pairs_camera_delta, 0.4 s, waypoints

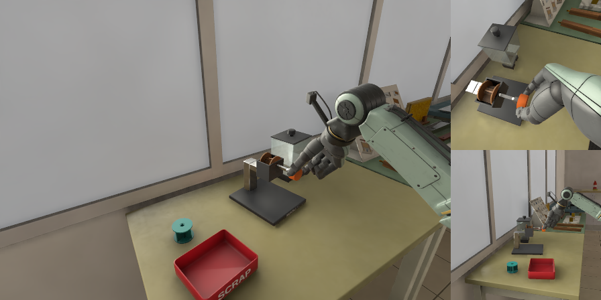R 207 63 676, -60 66 46, 70 14 70, 18, tips 20 30 149, 20 79 150, 8 54 76, -14 51 68. Base. Camera 1260, -5 -91 -41

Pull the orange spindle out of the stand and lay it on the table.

position x=+6 y=+2 z=-6 grip=-15 thumb thumb_x=+1 thumb_y=+27 thumb_z=-8 index index_x=+5 index_y=-28 index_z=-10 middle middle_x=+0 middle_y=+0 middle_z=+0 ring ring_x=+0 ring_y=+0 ring_z=+0 | base forward=+0 left=+0 turn_left=+0.0
